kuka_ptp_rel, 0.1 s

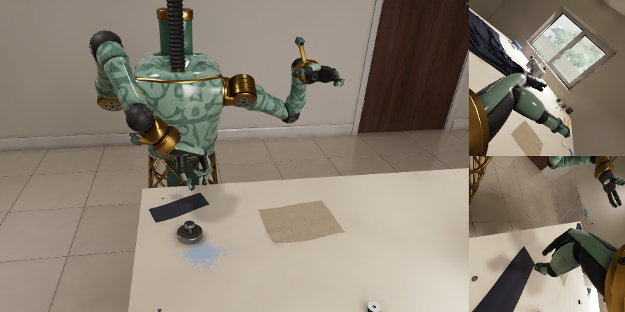R joints 141 -5 20 89 -134 49 48, 395 33 47, 27 17 -95, -40 91 5, 10, tips 12 23 105, 13 55 105, 5 36 63. L joints 143 134 100 143 90 55 -73, 288 330 261, 79 -60 12, -60 -80 2, 81, tips 13 10 103, 18 -89 104, 3 -89 105. Torso joints 482. Camera 1127 -3 505, -87 14 -47, 15 99 2

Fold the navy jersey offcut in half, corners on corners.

R: PTP_REL {A1 -2.03, A2 -2.04, A3 -1.23, A4 -3.43, A5 -0.73, A6 2.29, A7 2.62}
R: GRIP(10.4)
